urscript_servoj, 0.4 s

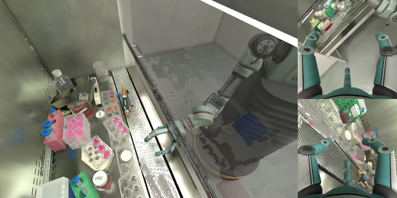R joints 19 11 18 110 134 84 -121, 554 -519 98, 63 -65 -42, -48 -75 45, 84, tips 0 -50 147, 43 25 147, -43 25 147. L joints 59 46 -55 142 -136 68 -83, 402 19 229, 34 -79 -50, -91 -41 2, 142, tips 0 82 147, 71 -41 147, -71 -41 147. Torso joints 341. Camera 792 -430 677, -60 -27 -76, -42 91 1
servoj([0.3296, 0.1949, 0.3103, 1.9206, 2.3301, 1.4712, -2.1158]) # right
rq_move(104) # right
set_thumb([0.000, -0.050, 0.147]) # right
set_index([0.043, 0.025, 0.147]) # right
set_middle([-0.043, 0.025, 0.147]) # right
servoj([1.0315, 0.7984, -0.9585, 2.4818, -2.3728, 1.1876, -1.4504]) # left
rq_move(0) # left
set_thumb([0.000, 0.082, 0.147]) # left
set_index([0.071, -0.041, 0.147]) # left
set_middle([-0.071, -0.041, 0.147]) # left
set_torso([0.341])

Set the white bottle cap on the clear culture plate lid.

servoj([0.2917, 0.1470, 0.2786, 2.0942, 2.2110, 1.7087, -2.2513]) # right
set_middle([-0.044, 0.025, 0.147]) # right
servoj([1.0314, 0.7982, -0.9588, 2.4804, -2.3725, 1.1871, -1.4511]) # left
